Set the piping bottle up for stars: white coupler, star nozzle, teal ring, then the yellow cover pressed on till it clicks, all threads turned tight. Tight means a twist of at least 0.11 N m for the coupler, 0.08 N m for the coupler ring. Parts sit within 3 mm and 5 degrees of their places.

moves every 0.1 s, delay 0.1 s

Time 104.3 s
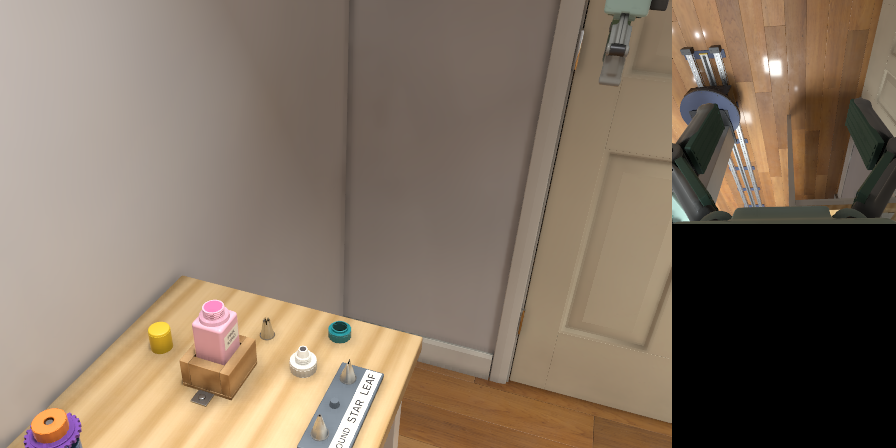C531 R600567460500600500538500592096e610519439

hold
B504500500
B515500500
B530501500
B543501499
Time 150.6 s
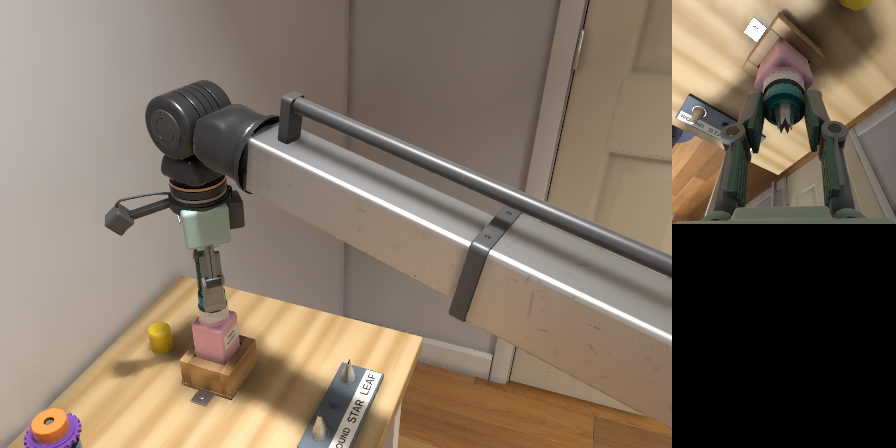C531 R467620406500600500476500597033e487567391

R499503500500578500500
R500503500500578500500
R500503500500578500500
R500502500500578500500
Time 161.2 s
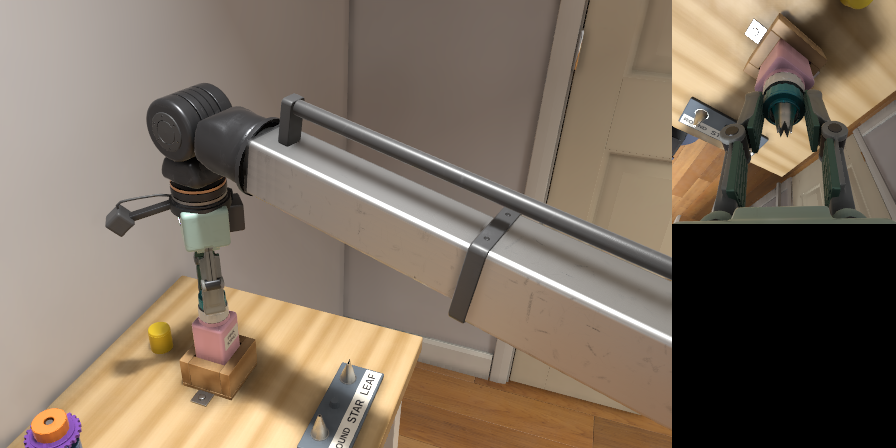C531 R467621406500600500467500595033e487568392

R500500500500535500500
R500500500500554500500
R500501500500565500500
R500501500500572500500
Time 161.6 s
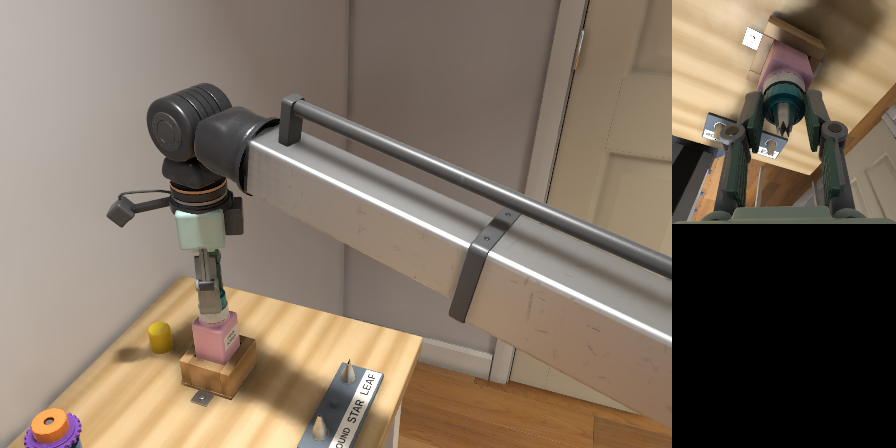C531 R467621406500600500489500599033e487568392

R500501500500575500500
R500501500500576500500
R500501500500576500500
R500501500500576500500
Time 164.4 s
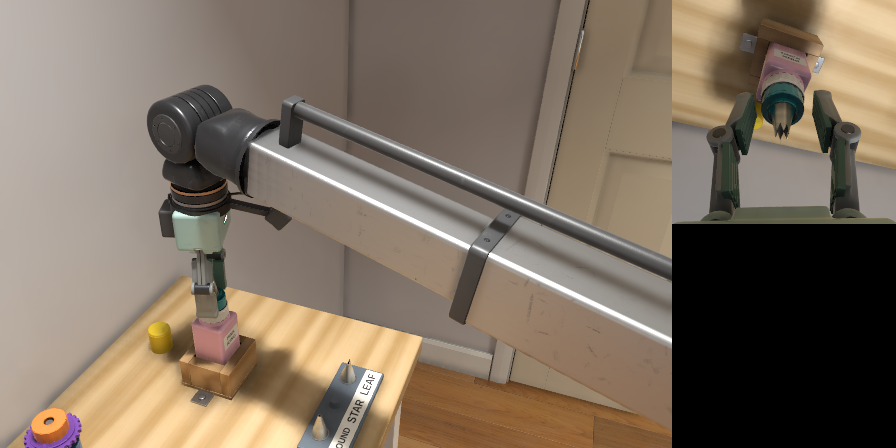C531 R467622405500600500497500400047e487568391

R497473502500498500500
R486459509500489500500
R472459517500476500503
R458482524500461500500
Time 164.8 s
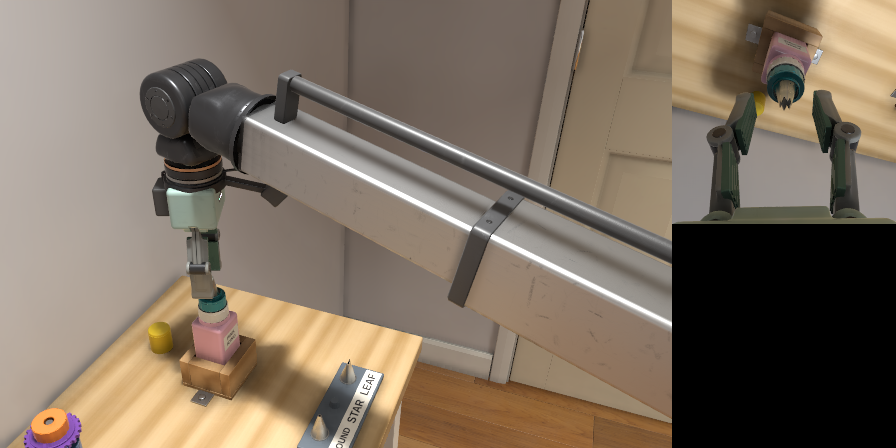C531 R466615406500600500500500400047e486562392

R453513527500450500500
R457544525500444500500
R465561521500441500500
R474565515500440500500
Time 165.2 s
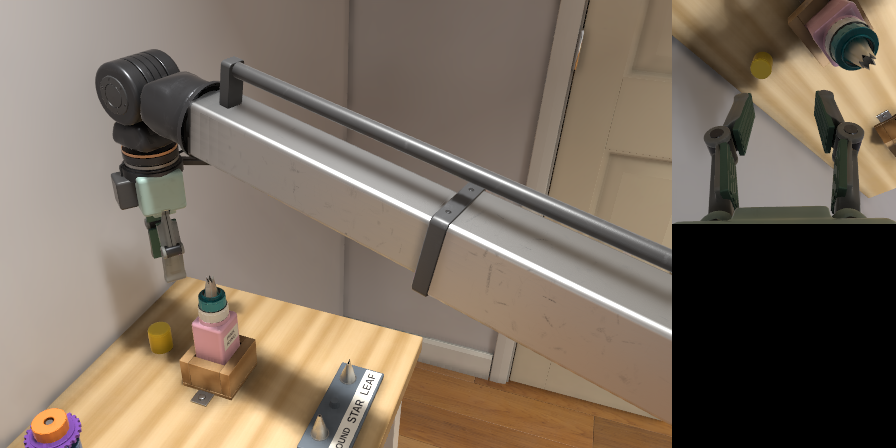C531 R450617415500600500555500417050e472562400

R481562510500441500500
R488551507500451500500
R493538504500463501500
R496522502500478501500
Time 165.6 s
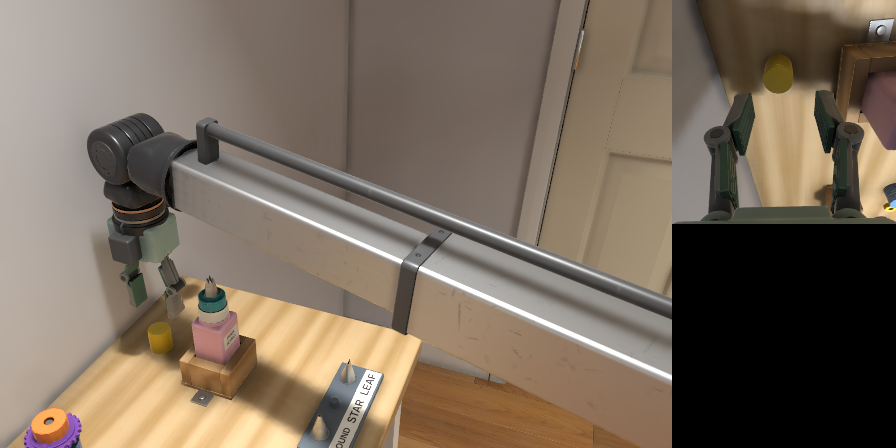C531 R444637419501600500594499465050e465580405

hold
hold
hold
hold
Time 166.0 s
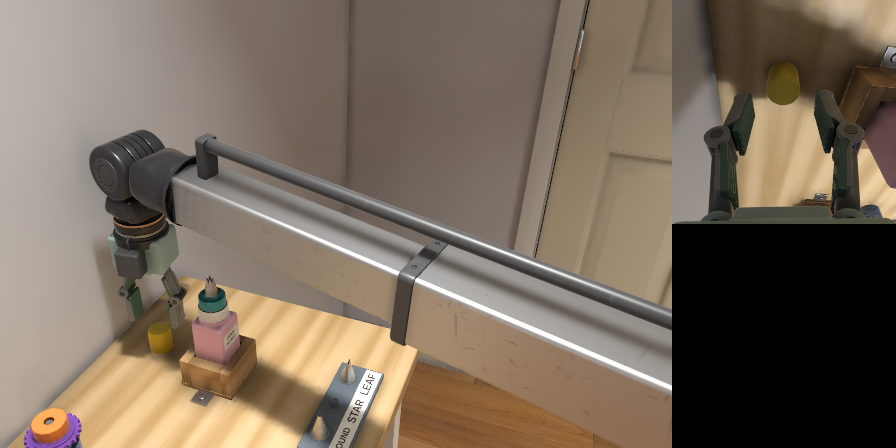C531 R443641419500600500598500478050e464585405

R500506501
R500513501
R500518501
R500519500
R500516500
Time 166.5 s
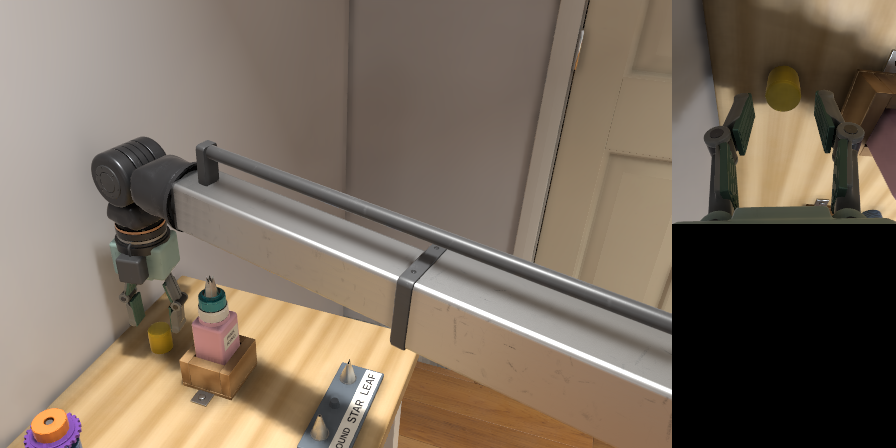C531 R443643419500600500598500478050e464588405

R500514500
R500510500
R500507500
hold
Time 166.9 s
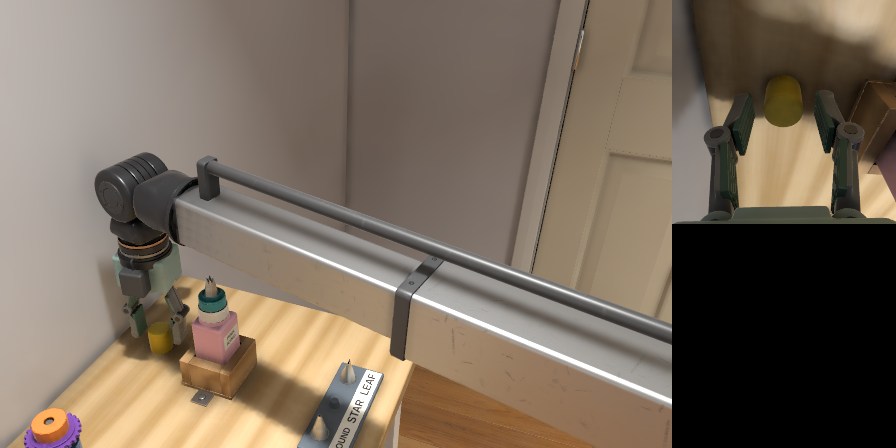C531 R443649419500600500598500478050e464592405

hold
R500500500500500500460
R500500500500500500460
R500500500500500500460
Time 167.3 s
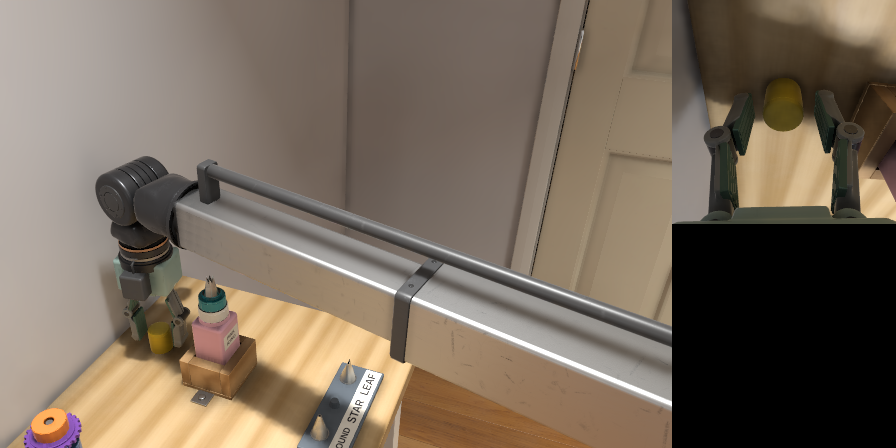C531 R443650419500600500598500478050e464593405

R500500500500500500460
R500500500500500500469
hold
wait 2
R501486499
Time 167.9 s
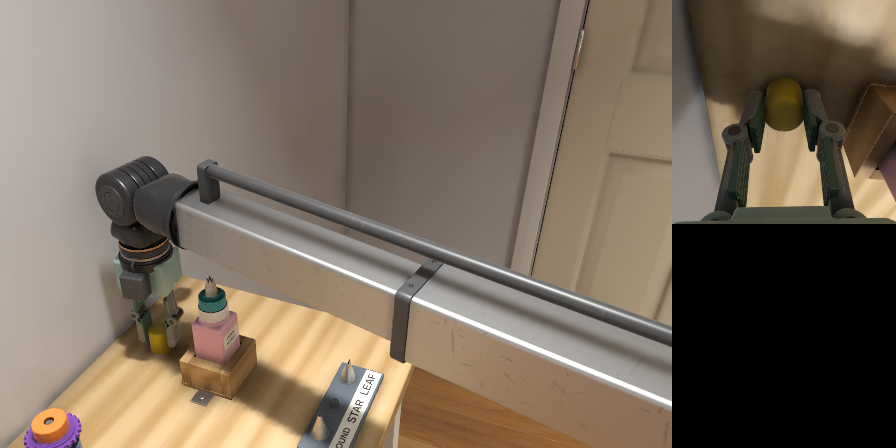C531 R443650419500600500598500478030e464593405

R502471499
R507451496
R512437493
R518429489
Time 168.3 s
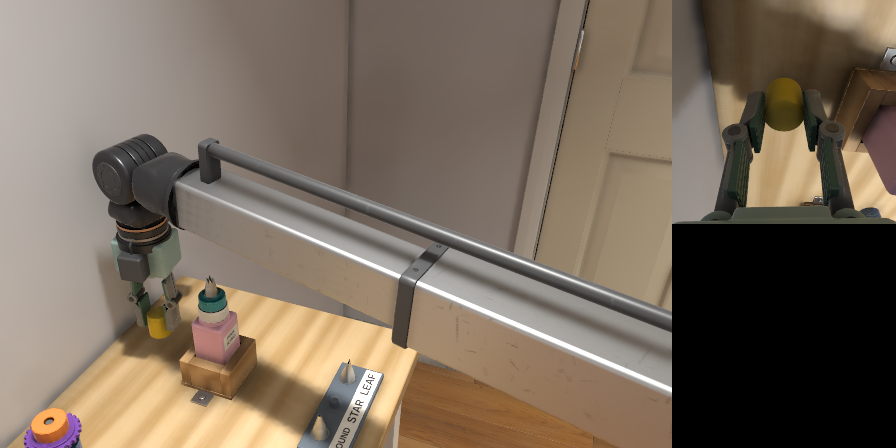C531 R444640419500600500598500478030e465586405

R523425486
R528426484
R533430481
R538444478
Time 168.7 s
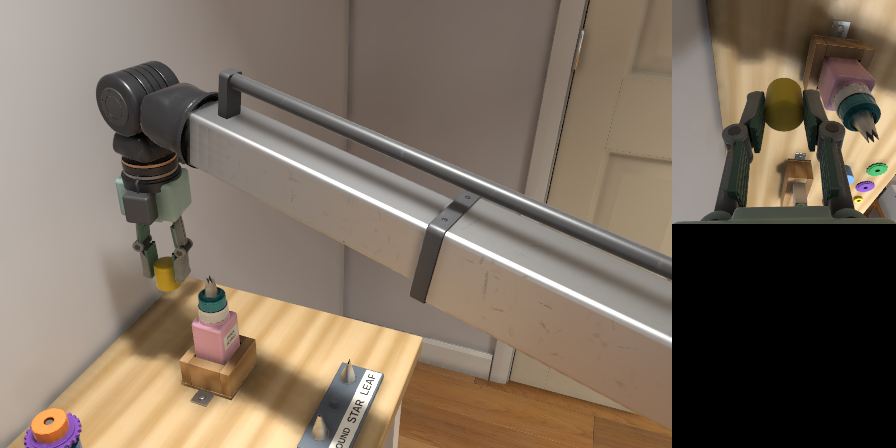C531 R452615414499600500598500478030e472565401

R540461477
R534484480
R525501486
R514509492
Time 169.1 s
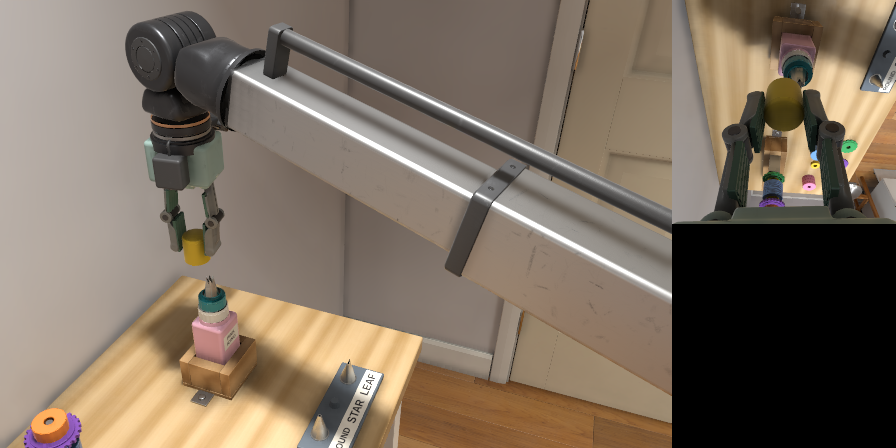C531 R464603407499600500598501478030e484551394

hold
R502503499
hold
hold
R500508500
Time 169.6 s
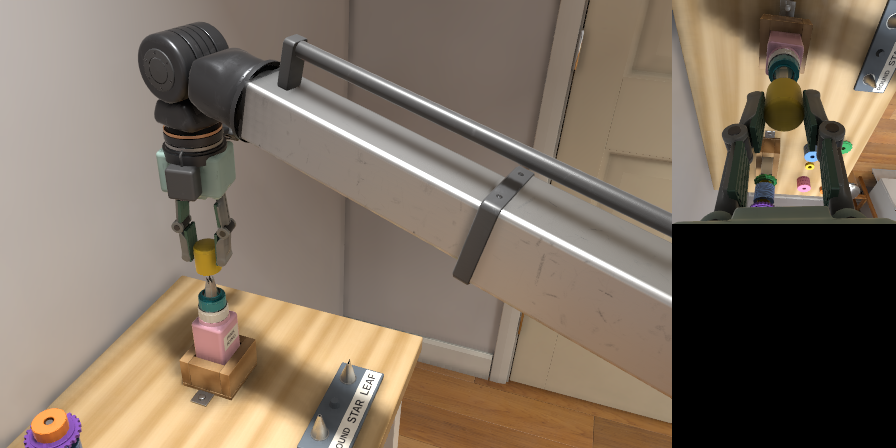C531 R467605406500600500598500478030e487553392

R500516500
R500522500
R500522500
R500518500
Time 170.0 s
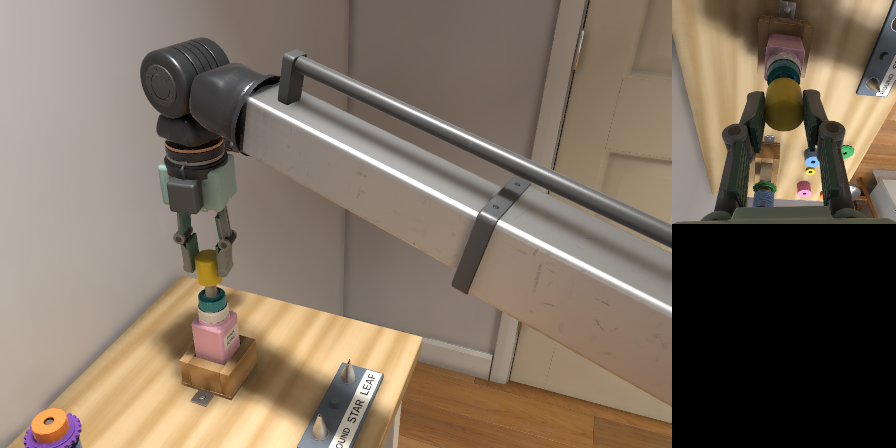C531 R467610406500600500598500478030e487557392

R500515500
R500512500
R500510500
R500509500
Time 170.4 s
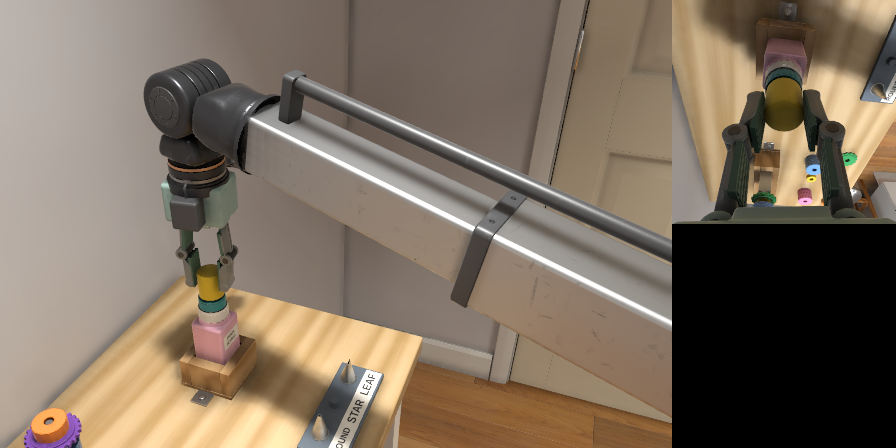C531 R467615406500600500598500478030e487562392

R500510500
R500513500
R500515500500500499500
R500516500
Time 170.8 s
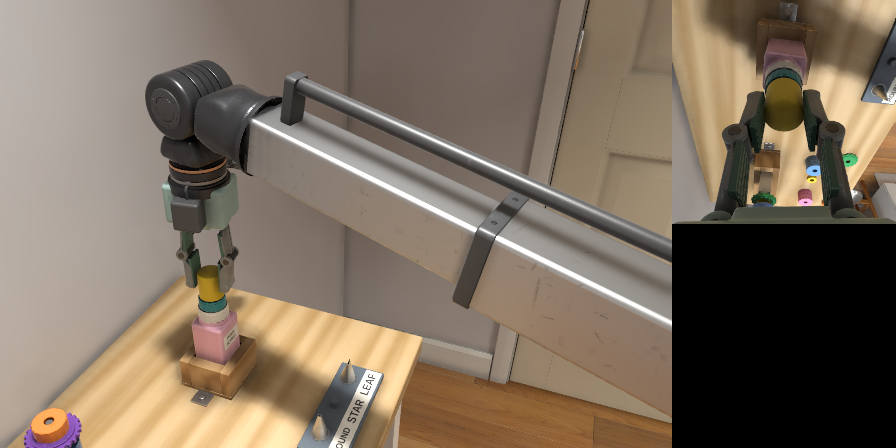C531 R467615406499600500598501478030e487562392

R500517500
hold
hold
hold
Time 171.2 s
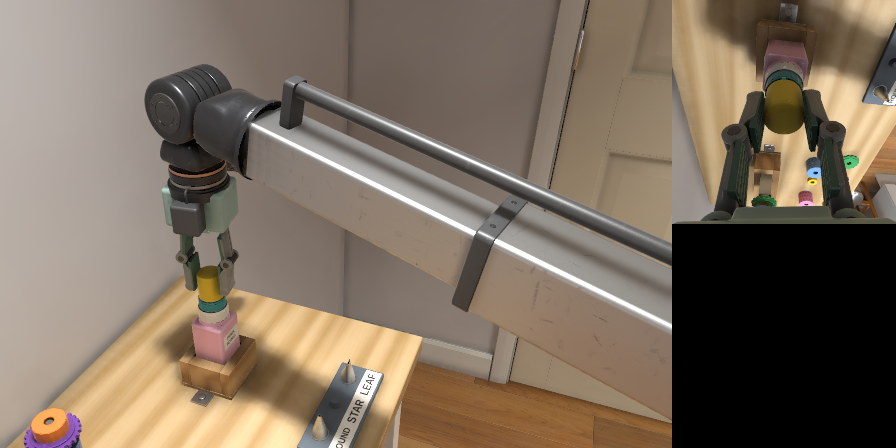C531 R467616406499600500598501478031e487563392

hold
R500508500
R500505500
R500503500
R501501500500500500517
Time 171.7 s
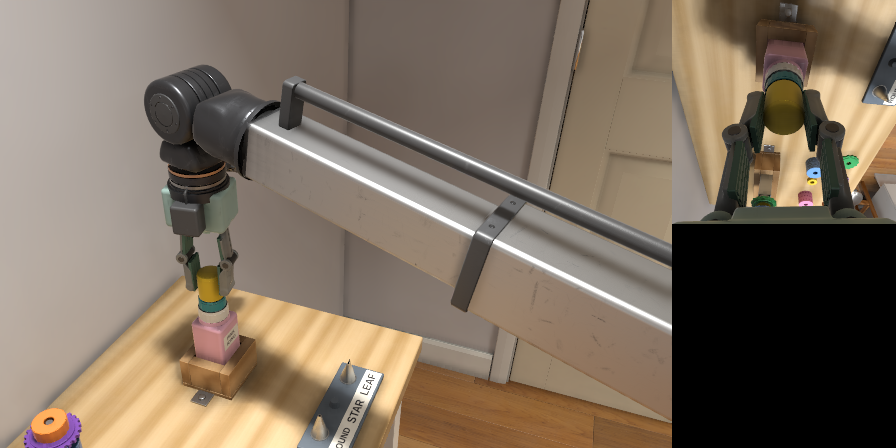C531 R467616406500600500598500478030e487563392

hold
hold
hold
R500498500
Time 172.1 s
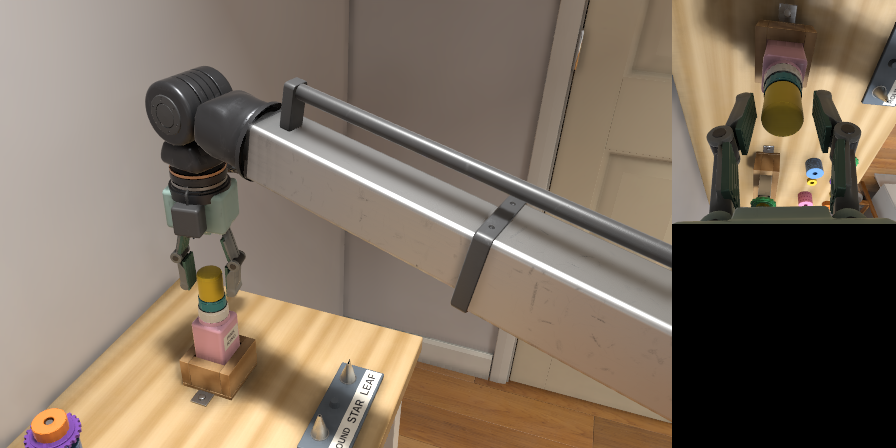C531 R467617406500600500598500478047e487564391

R499488500
R500475500
R503458498
R509447494500500500513
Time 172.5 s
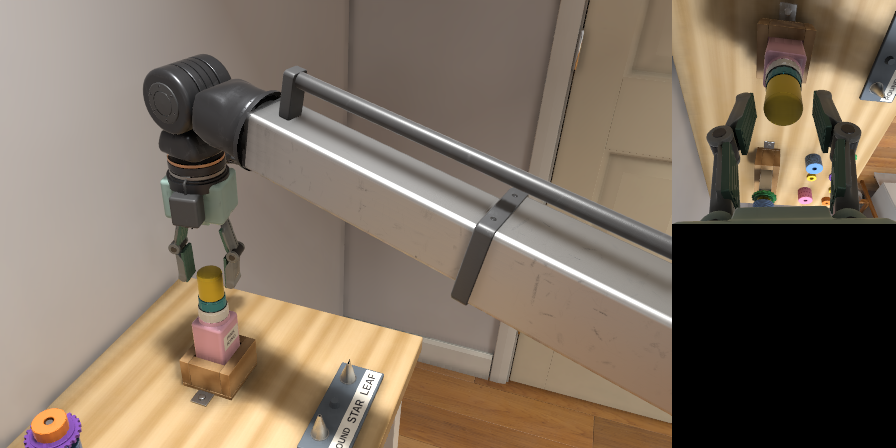C531 R467612406500600500598500478047e487561391

R517449488
R524457483
R525472482
R522483485
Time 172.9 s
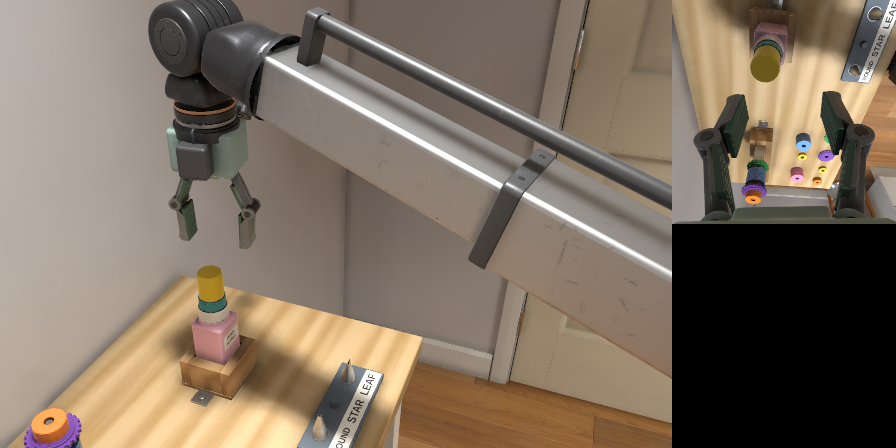C531 R472596402500600500598501478060e491546389

R514492491
hold
hold
hold
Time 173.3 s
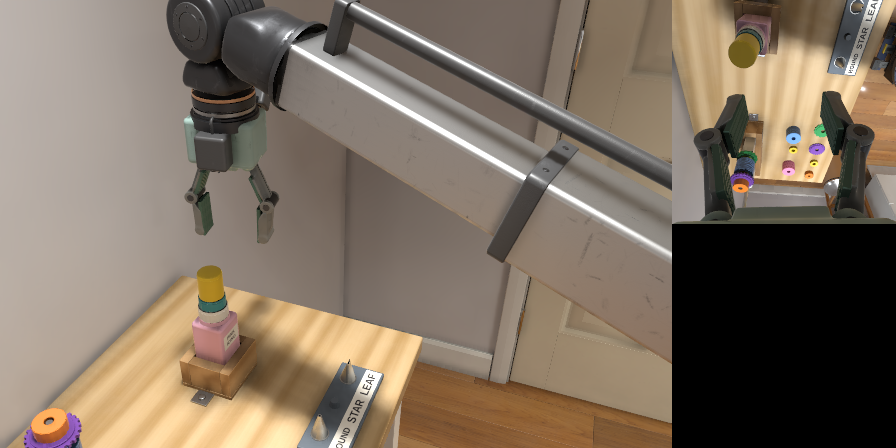C531 R477593399500600500598501478060e497543385

hold
hold
R500500499
hold
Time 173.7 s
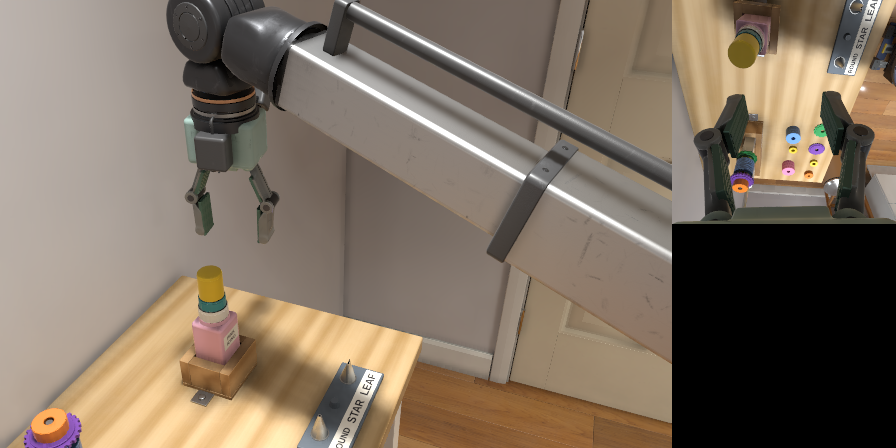C531 R477593399500600500598500478060e497543385

hold
R500500500
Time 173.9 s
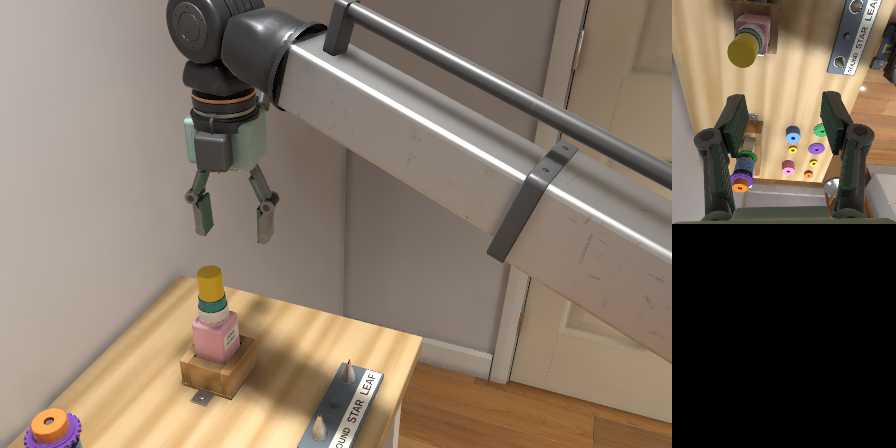C531 R477593399500600500598500478060e497543385

done
